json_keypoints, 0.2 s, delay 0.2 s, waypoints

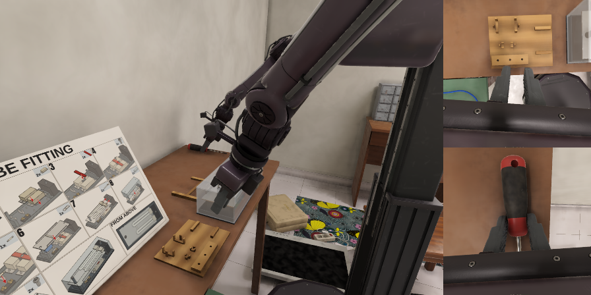R 607 -364 17, 48 -1 -88, -2 -100 0, 27. L 338 286 155, 41 -11 -91, -26 -97 0, 18. Base. Camera 216 727 454, 25 -90 -35, -96 -27 2
{"right": {"points": [549.2, -362.7, 122.3, 607.0, -340.8, 16.7, 606.0, -387.9, 16.9]}, "left": {"points": [289.4, 299.5, 263.6, 333.1, 268.1, 154.7, 343.0, 304.6, 154.8]}, "base": [0.0, 0.0, 0.000]}

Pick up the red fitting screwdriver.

{"right": {"points": [545.4, -354.4, 144.7, 603.2, -337.5, 39.2, 602.4, -374.6, 39.4]}, "left": {"points": [306.0, 295.6, 278.8, 339.7, 238.3, 172.6, 360.2, 306.9, 166.4]}, "base": [0.5, -0.4, 0.000]}
